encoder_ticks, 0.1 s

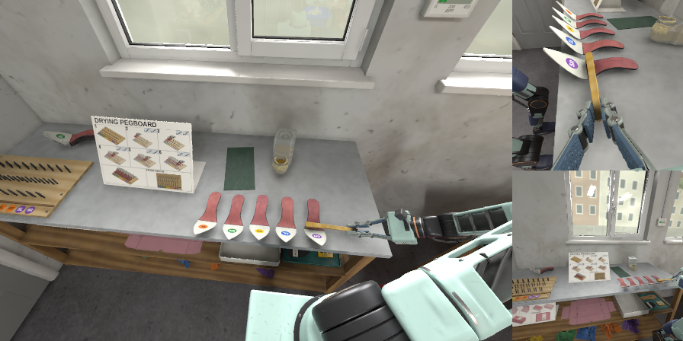R joints 65 67 16 93 26 61 10, 378 -180 31, 17 78 -60, 97 -2 24, 13. Torso joints 404. Base. Head 6 49. Camera -2 143 758, 66 7 -75, 10 -99 0
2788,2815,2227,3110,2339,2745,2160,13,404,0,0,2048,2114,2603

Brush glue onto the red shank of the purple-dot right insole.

2784,2813,2231,3130,2345,2727,2155,9,405,0,0,2048,2112,2602
